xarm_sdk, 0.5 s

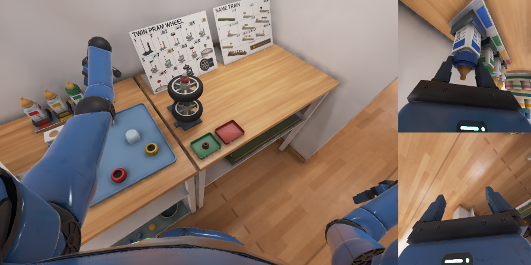R 367 -642 711, 0 0 -100, 0 100 0, 94. L 716 589 905, 9 60 -79, -99 16 0, 53. Base. Head 7 55. Camera 102 9 1447, 57 7 -82, 12 -99 0
right.set_servo_cartesian([367.3, -642.3, 710.6, 180.0, 0.0, 180.0])
right.set_gripper_position(850)
left.set_servo_cartesian([716.2, 588.9, 905.4, 179.8, 37.5, -99.2])
left.set_gripper_position(477)
base.move(0.0, 0.0, 0.0)
head.move(7.1, 54.9)

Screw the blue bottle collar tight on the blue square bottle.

right.set_servo_cartesian([367.1, -642.3, 710.6, 180.0, 0.0, 180.0])
left.set_servo_cartesian([714.8, 590.1, 905.0, 180.3, 37.2, -136.9])
left.set_gripper_position(405)
